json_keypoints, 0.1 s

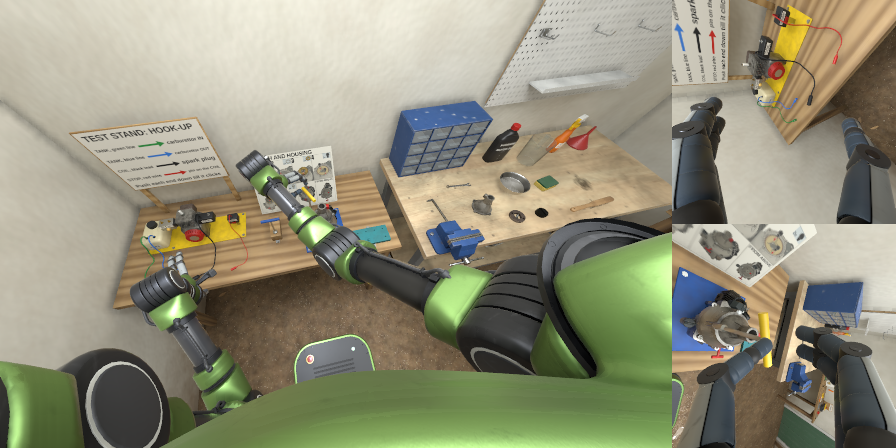R 684 2 1188, 44 -67 -60, 32 -50 80, 25, tips 0 -22 146, 12 21 147, -12 21 146. L 426 386 1147, 69 33 -65, -58 -28 -76, 126, tips 0 75 145, 12 -74 147, -12 -74 147. Base. Head -12 58. Camera 102 -12 1833, 52 -11 -85, -21 -98 0
{"right": {"points": [632.1, 82.6, 1259.4, 677.2, 13.1, 1169.7, 691.7, -9.8, 1206.2], "thumb": [0.0, -21.7, 145.7], "index": [11.5, 21.0, 146.6], "middle": [-11.5, 20.7, 146.2]}, "left": {"points": [343.1, 346.9, 1224.6, 383.2, 365.8, 1091.3, 468.3, 406.8, 1202.7], "thumb": [0.0, 75.2, 145.4], "index": [11.5, -74.1, 146.5], "middle": [-11.5, -74.1, 146.5]}, "base": [0.0, 0.0, 0.000], "head": [-0.208, 1.014]}

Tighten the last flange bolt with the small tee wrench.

{"right": {"points": [594.9, 53.2, 1264.9, 663.8, 6.1, 1175.7, 686.1, -9.0, 1212.8], "thumb": [0.0, -21.6, 145.8], "middle": [-11.5, 20.1, 146.2]}, "left": {"points": [342.7, 346.5, 1224.9, 382.8, 365.5, 1091.6, 467.9, 406.4, 1203.1]}, "base": [0.0, 0.1, 0.000]}
